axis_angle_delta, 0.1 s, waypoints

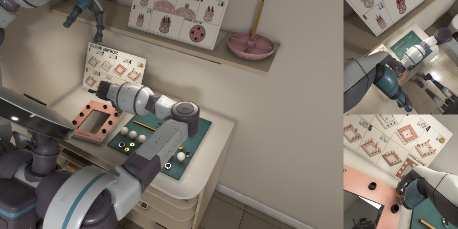R 724 170 46, -1 1 -100, 100 2 -1, 11, tips 17 42 152, 35 76 155, 8 72 153. L 575 154 587, -68 0 -74, -71 27 65, 119, tips 21 14 152, 30 -130 154, 6 -130 154. Base. Camera -89 -512 1017, 65 28 -70, 42 -91 3

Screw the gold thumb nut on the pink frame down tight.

right position: 0.1 0.0 0.0; rotation: -0.09 0.00 -1.00 7.6; gripper: 0.1; thumb: 1.2 2.9 -1.1; index: -0.4 -1.8 -0.7; middle: 0.0 -1.0 -0.5
left position: 0.0 -0.1 0.0; rotation: -0.21 -0.07 0.98 0.9
base: 0.0 0.0 0.0
